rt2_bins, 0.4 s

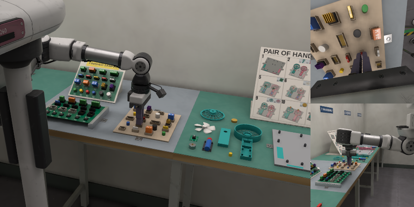R 661 -251 831, 0 1 -100, -100 4 0, 5. Camera -449 -550 1427, 89 19 -41, 23 -97 5

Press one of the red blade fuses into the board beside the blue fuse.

0 128 128 134 128 128 128 255
